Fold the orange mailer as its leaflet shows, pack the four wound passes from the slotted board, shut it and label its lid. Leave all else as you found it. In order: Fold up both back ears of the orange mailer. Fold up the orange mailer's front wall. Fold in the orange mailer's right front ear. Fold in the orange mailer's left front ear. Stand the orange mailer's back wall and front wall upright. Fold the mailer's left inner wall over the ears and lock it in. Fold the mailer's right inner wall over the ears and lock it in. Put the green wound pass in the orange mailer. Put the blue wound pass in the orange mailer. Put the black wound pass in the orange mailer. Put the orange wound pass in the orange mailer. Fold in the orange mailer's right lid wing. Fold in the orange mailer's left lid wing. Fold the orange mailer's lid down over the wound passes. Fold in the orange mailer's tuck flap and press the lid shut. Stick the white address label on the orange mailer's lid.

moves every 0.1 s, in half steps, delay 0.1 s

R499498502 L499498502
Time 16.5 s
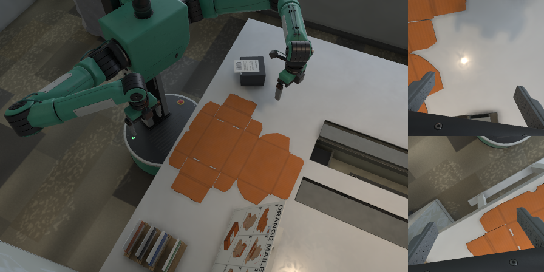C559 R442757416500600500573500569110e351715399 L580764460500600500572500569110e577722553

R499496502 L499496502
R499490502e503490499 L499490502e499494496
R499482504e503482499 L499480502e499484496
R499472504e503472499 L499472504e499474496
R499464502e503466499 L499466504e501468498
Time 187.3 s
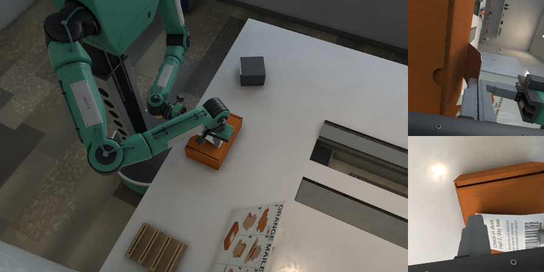C559 R509775406502600500411502546000e425709360 L494777424588510455509401495000e464770540

R519530546
R507540523
R501536509
R501530504
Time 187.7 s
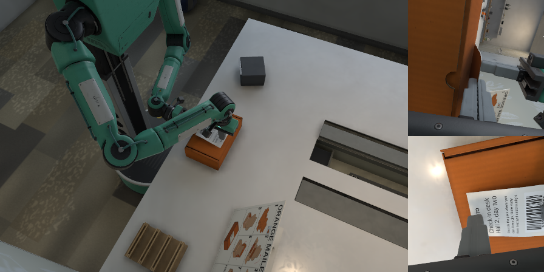C559 R513781415502600499411502546000e433714365 L494779424588511454509401495000e463770540

R499528502
R499522502
hold
hold
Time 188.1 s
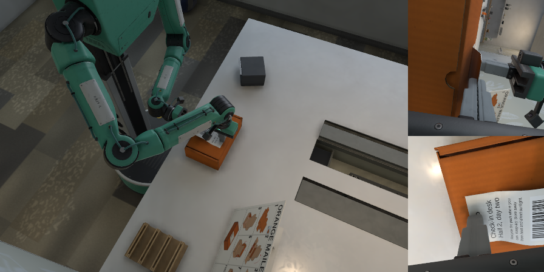C559 R513785415502600500411502546000e433716367 L494779424588511454509401495000e463770540

L499498502498500499512
hold
hold
hold
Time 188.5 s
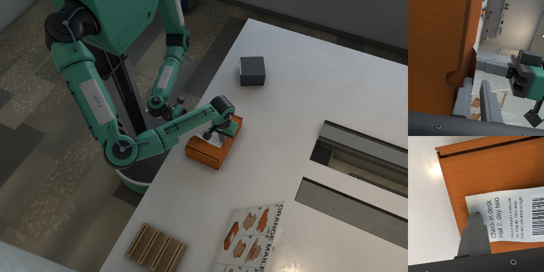C559 R513785415502600499411502546000e433716367 L494779424588510454509401495012e464770540

L497498503
L482494511
L464492520
L448490532
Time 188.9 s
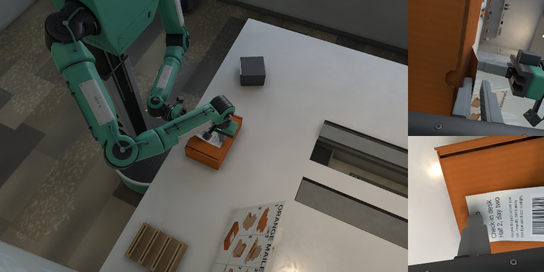C559 R512785415502600500411502546000e433716367 L493779425589510455509401496012e463770541

R500508500498500499500 L446488540e479506527
L457474551e488504538
L467458565e492504552
L476450576e495502563
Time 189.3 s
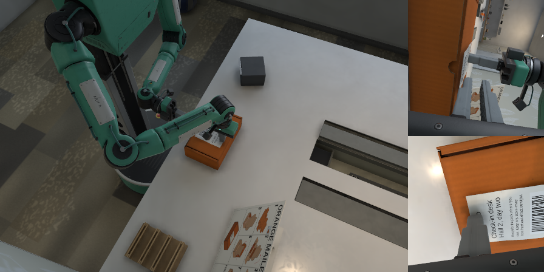C559 R513785415502600499411502546000e434716367 L482775434588510454509401495012e459771547

R497504501 L481450576e498502560
R485486508e494490492 L487466548e499500537
R470470516 L497486518
R456476522
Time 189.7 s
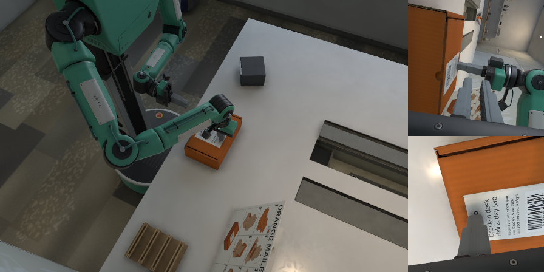C559 R511784416502600499411502546000e433716366 L479767446588511454510401495012e458772559

R445498527
R457520522
R477524514
R484500512
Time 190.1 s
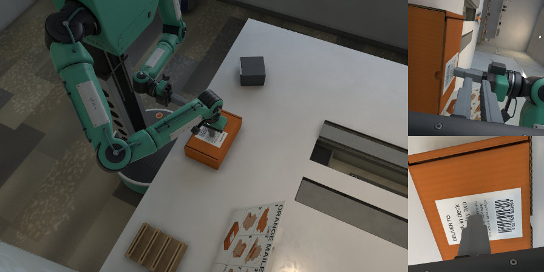C559 R502784420502600499411503546000e428716364 L478767446588510454509401495012e458771559

R476474516
R462478522
R452500525 L497498503
R464520520
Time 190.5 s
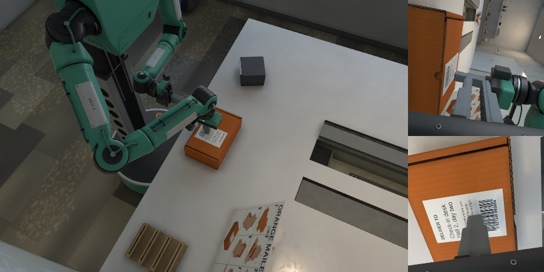C559 R496782423502600499411502546000e426716363 L479767446588510454509401496012e458771559

R484526512
R494518505
R497508503
hold
hold
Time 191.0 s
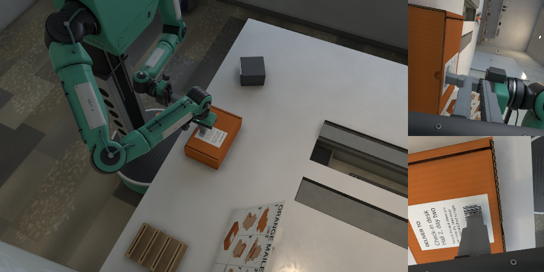C559 R493785425502600499411503546000e423718363 L479767446588510454509401496012e458771559

R494464492500500500540 L499498502500500500540
R489422476500500500540e487458473 L499498502500500500540
R481412446500500500540e463442457 L499498504500500500540
R471430420500500500539 L497498503500500500522
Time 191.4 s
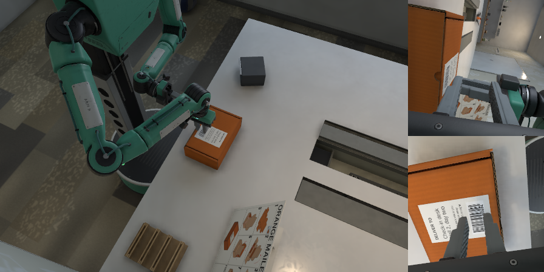C559 R492775421503600499411503546032e422714361 L479767446588510454509401495048e458771559

R463442405
R465448410
R478466443
hold
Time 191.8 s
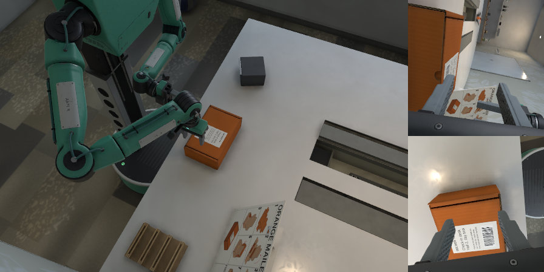C559 R485764402503600499411503546060e407703352 L478767446588510454509401495060e458771559

R501498503
hold
hold
hold
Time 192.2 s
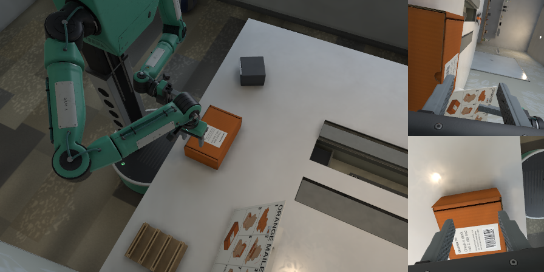C559 R485763401502600499411502546060e406702351 L479767446588511454509401495060e458771559

hold
R497498501
hold
R499496504
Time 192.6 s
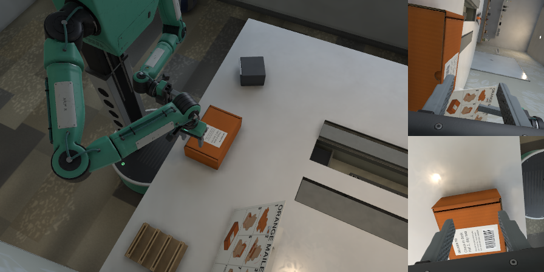C559 R484763401502600499411503546060e405702351 L478767446588510454509401495060e458771559

hold
hold
hold
hold
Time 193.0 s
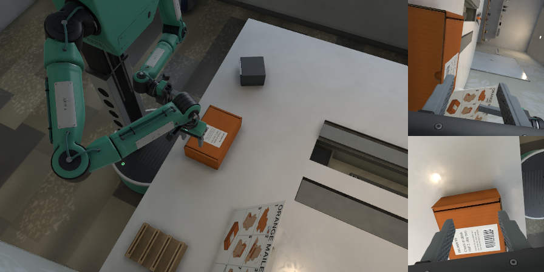C559 R484763401502600499411503546060e405702351 L479767446588510454509401495060e458771559

hold
hold
hold
hold
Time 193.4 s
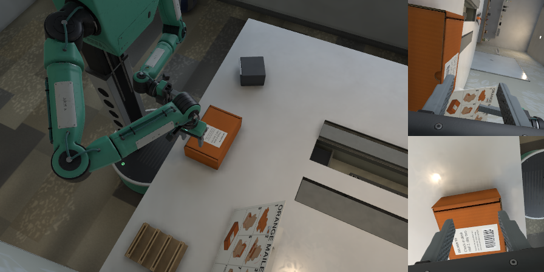C559 R484763401502600499411503546060e405702351 L479767446588510454509401495060e458771559

hold
hold
hold
hold
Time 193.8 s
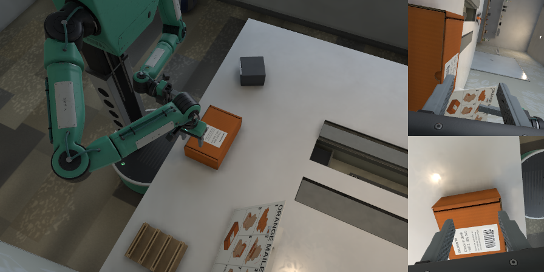C559 R484763401502600499411503546060e405702351 L479767446588510454509401495060e458771559

done
